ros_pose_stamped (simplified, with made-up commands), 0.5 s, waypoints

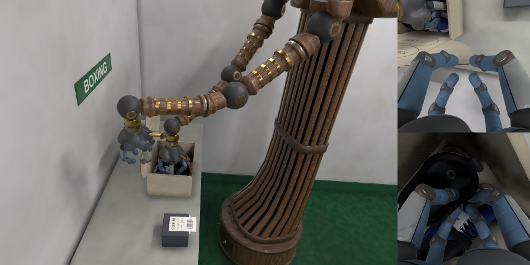R 678 157 871, 0 6 -100, 99 -16 -1, 23, tips 0 -25 178, 19 0 177, 1 18 176, -18 0 176. L 834 332 1130, -7 -30 -95, -54 82 -22, 37, tips 0 29 179, 28 0 179, 0 -28 179, -28 0 179. Base. Camera 812 1290 1827, -19 -83 -52, -98 19 6
right_pose: {position: {x: 0.6782, y: 0.1570, z: 0.8714}, orientation: {x: -0.760, y: -0.649, z: -0.021, w: 0.022}}
right_gripper: {position: 0.0234}
right_thumb: {thumb_x: 0.0000, thumb_y: -0.0247, thumb_z: 0.1780}
right_index: {index_x: 0.0194, index_y: -0.0005, index_z: 0.1766}
right_middle: {middle_x: 0.0005, middle_y: 0.0183, middle_z: 0.1760}
right_ring: {ring_x: -0.0184, ring_y: 0.0001, ring_z: 0.1761}
left_pose: {position: {x: 0.8345, y: 0.3324, z: 1.1302}, orientation: {x: 0.271, y: -0.950, z: 0.136, w: 0.078}}
left_gripper: {position: 0.0369}
left_thumb: {thumb_x: 0.0000, thumb_y: 0.0285, thumb_z: 0.1789}
left_index: {index_x: 0.0280, index_y: 0.0004, index_z: 0.1789}
left_middle: {middle_x: 0.0002, middle_y: -0.0280, middle_z: 0.1791}
left_ring: {ring_x: -0.0279, ring_y: 0.0002, ring_z: 0.1788}
base: {forward: 0.0000, left: 0.0000, turn_left: 0.000}

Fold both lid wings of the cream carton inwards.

right_pose: {position: {x: 0.6725, y: 0.1271, z: 0.9999}, orientation: {x: -0.748, y: -0.661, z: -0.056, w: 0.017}}
right_gripper: {position: 0.0383}
right_thumb: {thumb_x: 0.0000, thumb_y: -0.0288, thumb_z: 0.1790}
right_index: {index_x: 0.0285, index_y: -0.0002, index_z: 0.1789}
right_middle: {middle_x: 0.0000, middle_y: 0.0290, middle_z: 0.1786}
right_ring: {ring_x: -0.0283, ring_y: 0.0004, ring_z: 0.1788}
left_pose: {position: {x: 0.8346, y: 0.3320, z: 1.1300}, orientation: {x: 0.271, y: -0.950, z: 0.136, w: 0.078}}
left_thumb: {thumb_x: 0.0000, thumb_y: 0.0289, thumb_z: 0.1788}
left_index: {index_x: 0.0279, index_y: 0.0004, index_z: 0.1789}
left_middle: {middle_x: -0.0001, middle_y: -0.0273, middle_z: 0.1789}
left_ring: {ring_x: -0.0271, ring_y: 0.0000, ring_z: 0.1787}
